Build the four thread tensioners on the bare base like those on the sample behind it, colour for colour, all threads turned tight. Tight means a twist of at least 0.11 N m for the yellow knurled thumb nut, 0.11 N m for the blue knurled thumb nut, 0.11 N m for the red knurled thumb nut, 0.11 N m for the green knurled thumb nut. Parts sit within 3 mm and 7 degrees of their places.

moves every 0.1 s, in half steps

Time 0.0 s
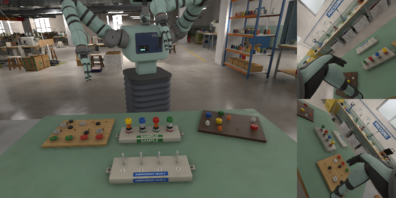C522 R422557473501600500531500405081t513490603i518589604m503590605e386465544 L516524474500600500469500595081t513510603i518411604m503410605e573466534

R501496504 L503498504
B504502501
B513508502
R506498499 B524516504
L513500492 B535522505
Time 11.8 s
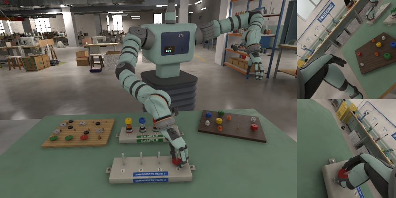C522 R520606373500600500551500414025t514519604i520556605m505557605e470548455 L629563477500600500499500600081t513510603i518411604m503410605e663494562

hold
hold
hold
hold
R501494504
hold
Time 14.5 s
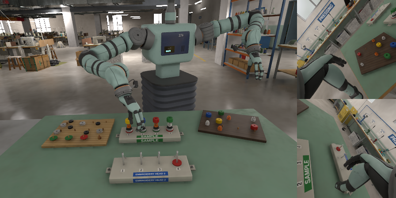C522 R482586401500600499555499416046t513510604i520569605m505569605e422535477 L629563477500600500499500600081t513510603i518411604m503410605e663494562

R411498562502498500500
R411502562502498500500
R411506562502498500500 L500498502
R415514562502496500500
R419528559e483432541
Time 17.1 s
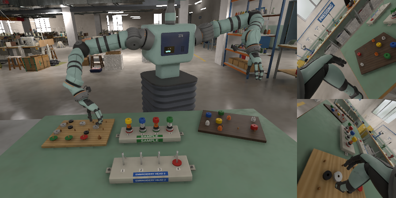C522 R432603440500600500583500444047t513510604i520569605m505569605e402528516 L629563477500600500499500600081t513510603i518411604m503410605e663495562

R500502502t500506500i500495500m500495500
R500514502
R500520502i500495500
R500520502t500504500i500495500m500496500
R502514502t500503500i500495500m500496500
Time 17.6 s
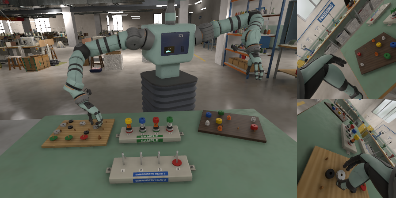C522 R432607440500600500583500444035t513516604i520563605m505564605e403532515 L629563477500600500499500600081t513510603i518411604m503410605e663495562

R501506504t500503500i500495500m500496500
R500500502500500500500t500503500i500495500m500496500
Rt500503500i500495500m500496500
R500496502t500504500i500495500m501496500
Ri500499500m501496500
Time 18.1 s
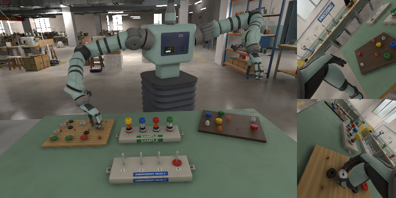C522 R432609440500600500583500444025t513519604i520556605m505558605e403533515 L629563477500600500498500600081t513510603i518411604m503410605e663495562

Rt500499500i500501500m500496500
R500494502t500501500i500498500m499500500
R500490502t500506499i499496499m500499499
R500480502t500511498i499494499m500498499
R500470502t500508498i499496499
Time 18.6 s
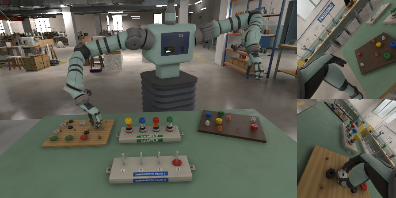C522 R432607440500600500583500444023t513520604i520555606m505556605e403531515 L629563477500600500498500600081t513510603i518411604m503410605e663495562

R512456496500502500500t501508498i500495499m500497499
R530434482500506500500e497446478
R546426468500510500500m500496499e499432464
R559430458500510500500t501509498i499494498e510436450
R570444450500510500500t501510498e518448437
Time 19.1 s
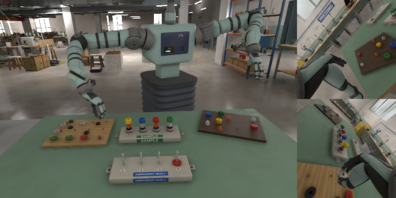C522 R441591433500600500579500439022t513521604i521555606m505556605e403517508 L629563477500600500498500600081t513510603i518411604m503410605e663495562

R576464446500510498500t501511498i498493498m500495498e523462432
R577478443500512498500t501512497m500494498e525492432
R577490441500512500500e522532439
R581494441498510500500
R583496441498510500500
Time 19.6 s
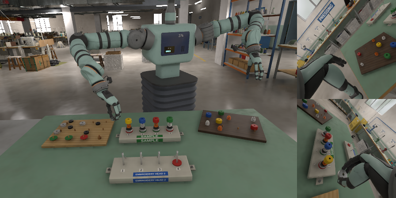C522 R460586418500600501573501431021t513521604i520555605m505555605e410518491 L629563477500600500499500600081t513510603i518411604m503410605e663494562

R585496440498512498500
R585496440498512498500
R583496441498510500500
R583498441498510500500
R583498441498512500500
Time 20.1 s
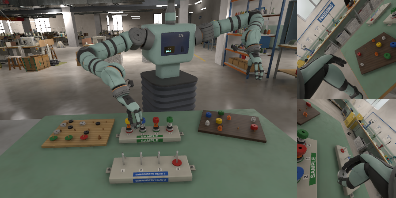C522 R485586399500600501565500424021t513521604i520555605m505555605e424534473 L629563477500600500498500600081t513510603i518411604m503410605e663494562

R583498441498512500500
R583498441500510500500
R583498443500510500500
R583502443498512500500
R581512443498512500500
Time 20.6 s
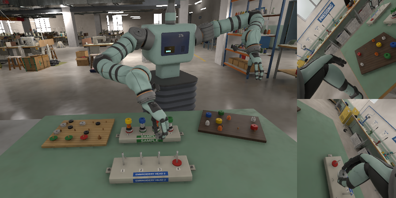C522 R508586382500600501556501417021t513521604i520555605m505555605e448540458 L629563477500600500498500600081t513510603i518411604m503410605e663494562

R570518452498508500500
R552520467498506500500
R530516482498504500500
R511508494
hold
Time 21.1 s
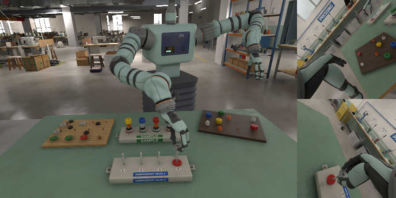C522 R520590373500600500551500414021t513521604i520555605m505555605e465541453 L629563477500600500499500600081t513510603i518411604m503410605e663494562

hold
hold
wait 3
R498498502
R498498502
hold
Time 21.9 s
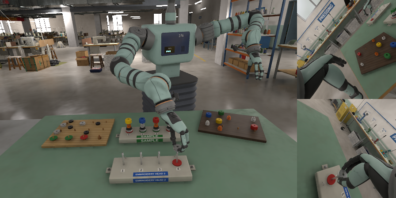C522 R520591373500600500551500414021t513521604i520555605m505555605e465542453 L629563477500600500499500600081t513510603i518411604m503410605e663494562

hold
R500502502
R501506504
R499506504
R498506502
R498506502
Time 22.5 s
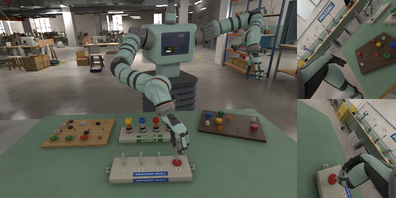C522 R520593373500600500551500414021t513521604i520555605m505555605e466543453 L629563477500600500499500600081t513510603i518411604m503410605e663494562

R498506502
R498512502
R500522502
R498530502
R498534502
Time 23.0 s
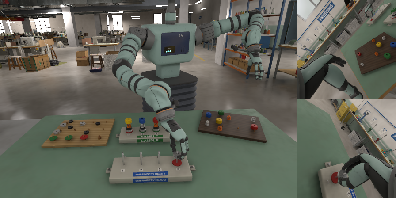C522 R520598373500600500551500414021t513521604i520555605m505555605e468545454 L629563477500600500498500600081t513510603i518411604m503410605e663494562

R498530502
R499522504
R501512504
hold
hold
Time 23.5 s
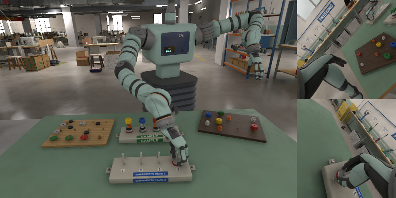C522 R520604373500600500551500414021t513521604i520554605m505555605e470547454 L629563477500600500499500600081t513510603i518411604m503410605e663494562

R498496502t500509498i500495499m500496499
R498494502t500503500i500498500m500499500
R500492502t500499500i500501500m500501500
R500488502t500499500i499501500m500501500
R498478502t500499500i499502500m500502500
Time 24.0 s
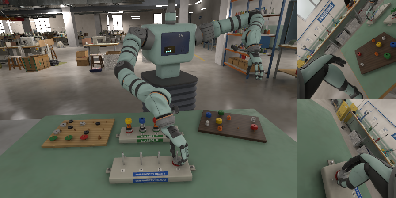C522 R520603373500600500551500414025t512519605i520556606m505557605e469547454 L629563477500600500499500600081t513510603i518411604m503410605e663494562

R498468502t500498500i500503500m500502500
R499460504t500495500i500507500m500506500
R495454507500502500500t500492500i500510500m500510500
R480440517500510500500
R462430531500518500500
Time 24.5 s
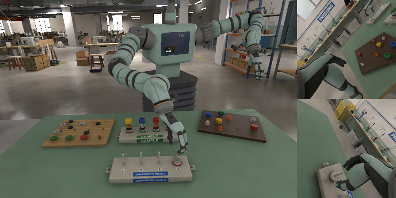C522 R518590376500600500547500412042t512512605i520566606m505567605e463543454 L629563477500600500499500600081t513510603i518411604m503410605e663494562

R440452552500520498500
R422480567502520498500
R415494572502522500500
R415498574502522500500e409478546
R415498574502522500500
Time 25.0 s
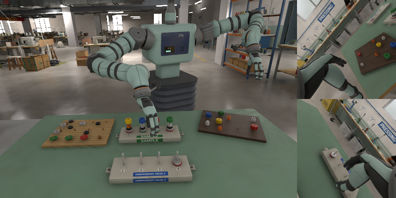C522 R497586394500600499528499404044t512511605i520567606m505567605e436539464 L629563477500600500498500600081t513510603i518411604m503410605e663494562

R417498574502522500500
R417498572502522500500
R417498572502522500500
R415498574502522500500
R413498574500522500500
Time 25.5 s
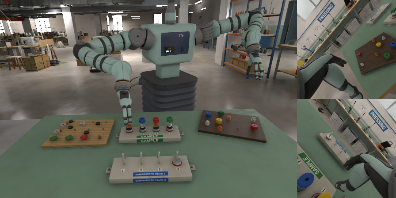C522 R474586413501600499508499400044t512511605i520567606m505567605e416527481 L629563477500600500499500600081t513510603i518411604m503410605e663494562

R415498574500522502500
R417498572502522502500
R417500572502522500500
R417506574502522500500
R421520571502522500500
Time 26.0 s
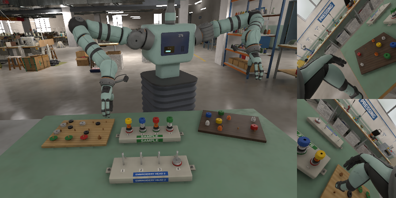C522 R453587431501600499489499401044t512511605i520567606m505567605e411498494 L629563477500600500499500600081t513510603i518411604m503410605e663494562

R422534569502522500500
R426548564502522502500
R433556557500522502500
R447550545500518500500
R464538533500512500500
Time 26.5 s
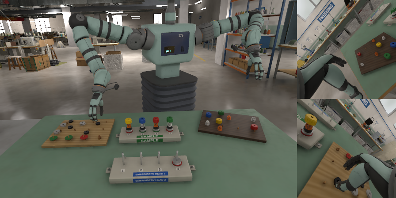C522 R434601447501600500469500405044t512511605i520567606m505567605e412494495 L629563477500600500498500600081t513510603i518411604m503410605e663494562

R482520518
hold
hold
hold
hold
hold
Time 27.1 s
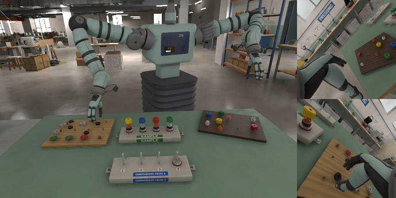C522 R433603448500600500467500405044t512511605i520567606m505567605e411496496 L629563477500600500499500600081t513510603i518411604m503410605e663494562

R498508502t500506500i500495500m500495500
R500520502
R500522502t500506500i500494500m500495500
R500518500t500505500i500494500m500495500
R500512500t500504500i500494500m500495500
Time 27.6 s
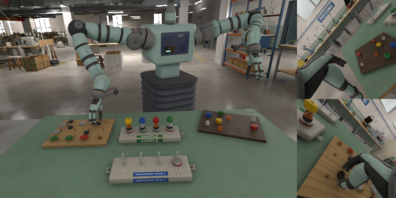C522 R432608448500600500467500405031t512517605i520560606m505561605e409502497 L629563477500600500499500600081t513510603i518411604m503410605e663494562

R500504502t500504500i500494500m500495500
Rt500504500i500494500m500495500
Rt500505500i500493500m500495500
Rt500505500i500493500m500495500
Rt500500499i500498499m500495500
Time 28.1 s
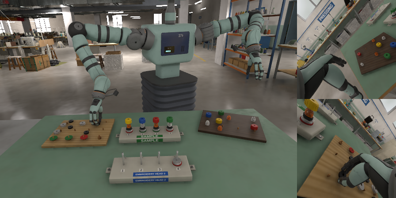C522 R432609448500600500467500405019t512522605i520553606m505554605e408503497 L629563477500600500499500600081t513510603i518411604m503410605e663494562

Rt500503500i500496499m500499500
R500492502t501509498i500495498m500498498
R500486502t502514497i499493498m500497498
R500478502t502515496i499493498m500495498
R504466499i498493498
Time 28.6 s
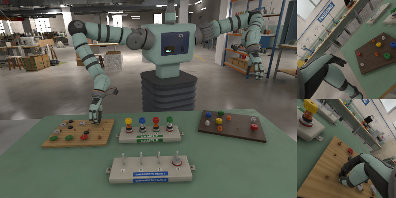C522 R432606448500600500467500405016t512524605i521550606m506553605e409500496 L629563477500600500498500600081t513510603i518411604m503410605e663494562

R519442487500492500500m499494498
R537424471500484500500
R553424459500480500500
R564434449500478500500
R571456440500478500500
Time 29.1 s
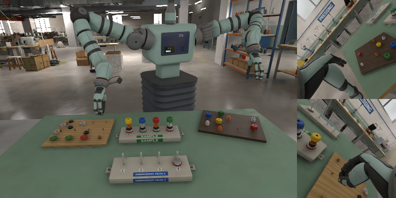C522 R444589439500600500481500402015t513524604i520550606m505553605e415487494 L629563477500600500498500600081t513510603i518411604m503410605e663494562

R574474436500478500500
R576488433500478498500e465628493
R578496431500478498500e483642476
R580498431500478500500
R584498432498478500500
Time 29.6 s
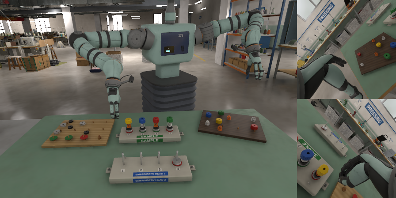C522 R465586420500600501502501400015t513524604i520550606m505553605e411518489 L629563477500600500499500600081t513510603i518411604m503410605e663494562

R586498434498478500500
R584498434498478500500
R582498433498478500500
R580498433498478500500
R580498433498480500500
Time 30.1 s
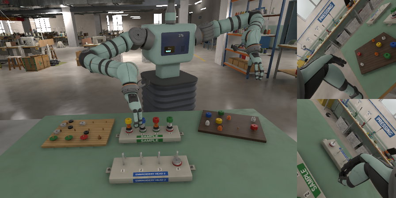C522 R488586401500600501523501403015t513524604i520550606m505553605e426537472 L629563477500600500498500600081t513510603i518411604m503410605e663494562

R580500433498480500500
R580500433498478500500
R580500433498478498500
R580508435498478498500
R574516438498480500500
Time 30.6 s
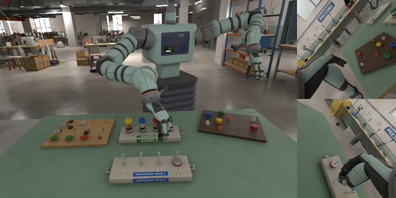C522 R511587382501600501543501410015t513524604i520550606m505553605e451542458 L629563477500600500498500600081t513510603i518411604m503410605e663494562

R558520450498484502500t500512496
R540518466498490500500
R518512484496494501500
R501504496
hold
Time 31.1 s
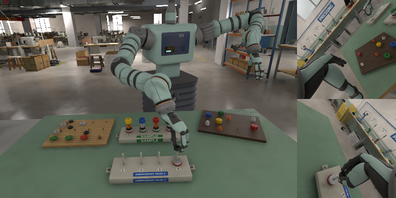C522 R521591373500600500552500414015t512524604i520550606m505553605e466543453 L629563477500600500499500600081t513510603i518411604m503410605e663494562

R496498503500502500500
hold
hold
R500498502
R501500504
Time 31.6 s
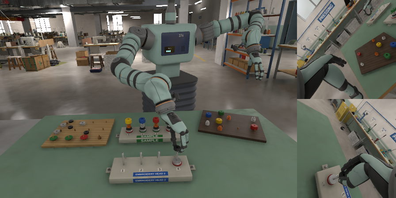C522 R520591373500600500551500414015t512524604i520550606m505553605e466543453 L629563477500600500498500600081t513510603i518411604m503410605e663494562

R501504506
R501504504
R498504502
R498504502
R500506502
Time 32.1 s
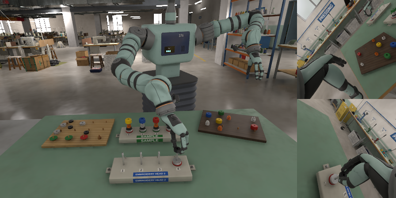C522 R521593374500600500551500414015t512524604i520550606m505553605e466544453 L629563477500600500498500600081t513510603i518411604m503410605e663494562

R500506502
R498512502t502512497m500493497
R499518504
R498524502
R498526502
